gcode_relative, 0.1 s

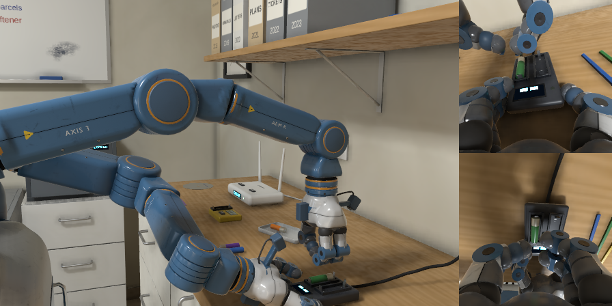R 654 -119 78, 0 -3 -100, 5 -100 3, 9, tips 0 -17 108, 15 15 110, -15 15 110. L 596 -145 25, 92 6 -39, 0 -99 -14, 67, tips 0 45 115, 15 -39 117, -16 -50 117. Camera 219 -815 387, 34 93 -15, 94 -34 1

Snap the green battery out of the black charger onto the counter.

T1 G91 G1 X1.2 Y-0.1 Z-7.1
T2 G91 G1 X0.0 Y0.0 Z0.0 A0.0 B0.0 C0.0 S51.9
